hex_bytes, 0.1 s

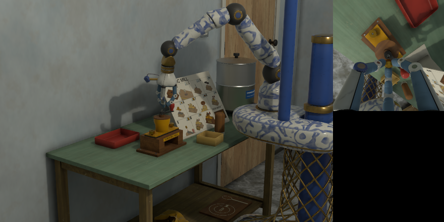R -8 538 2131, -8 99 9, 30 -6 95, 13, tips 0 -15 146, 14 8 146, -10 6 146. Base. Camera 750, 0 26 97, 100 0 0

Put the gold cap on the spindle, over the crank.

8177F481881F805804FFF800800800800800800800800800800800800
